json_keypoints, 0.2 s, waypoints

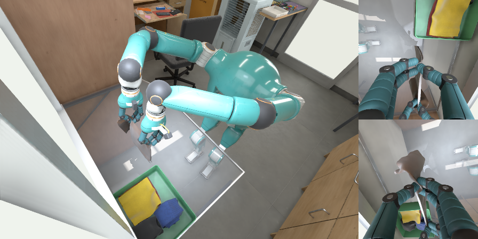R 602 -173 1004, 8 -2 -100, -96 25 -8, 0, tips 0 -5 146, 12 5 147, -12 4 147. L 611 -39 1009, 13 -1 -99, 99 -8 14, 0, tips 0 5 142, 12 -8 145, -12 -7 145. Base. Camera 814 227 1574, -50 -38 -78, -71 69 12
{"right": {"points": [591.8, -171.2, 1123.8, 611.4, -175.6, 1005.1, 592.1, -170.6, 1003.4], "thumb": [0.0, -5.4, 145.9], "index": [11.5, 5.4, 147.5], "middle": [-11.5, 4.1, 146.9]}, "left": {"points": [594.4, -37.2, 1127.9, 620.4, -39.8, 1010.4, 600.7, -38.2, 1007.6], "thumb": [0.0, 4.7, 141.7], "index": [11.5, -8.0, 145.0], "middle": [-11.5, -6.7, 144.7]}, "base": [0.0, 0.0, 0.000]}

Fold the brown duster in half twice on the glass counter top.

{"right": {"points": [574.8, -168.5, 1107.7, 595.4, -172.7, 989.2, 576.1, -167.8, 987.3], "thumb": [0.0, 18.8, 131.4], "index": [11.5, -15.2, 136.8], "middle": [-11.5, -15.2, 136.5]}, "left": {"points": [578.4, -33.3, 1111.9, 604.4, -35.9, 994.4, 584.6, -34.3, 991.6], "thumb": [0.0, -8.9, 134.4], "index": [11.5, 6.8, 137.9], "middle": [-11.5, 6.1, 138.5]}, "base": [0.0, 0.1, 0.000]}
